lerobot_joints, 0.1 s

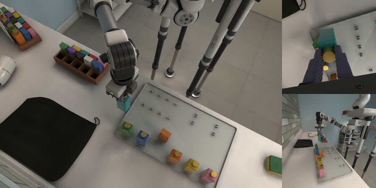R joints 44 111 -78 102 -67 97 -38, 704 88 230, 0 0 -100, -99 -16 0, 21. Torso joints 632. Base. Camera 940 338 901, -37 -28 -89, -67 74 5
{"j1.pos": 44.1, "j2.pos": 110.7, "j3.pos": -77.8, "j4.pos": 101.8, "j5.pos": -67.2, "j6.pos": 97.0, "j7.pos": -38.0, "grip.pos": 19, "t1.pos": 632.1, "forward.pos": 0.0, "left.pos": 0.0, "turn_left.pos": 0.0}

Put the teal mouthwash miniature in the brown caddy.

{"j1.pos": 52.1, "j2.pos": 109.3, "j3.pos": -75.8, "j4.pos": 103.6, "j5.pos": -67.8, "j6.pos": 98.5, "j7.pos": -44.2, "grip.pos": 0, "t1.pos": 632.1, "forward.pos": 0.0, "left.pos": -0.2, "turn_left.pos": 0.0}
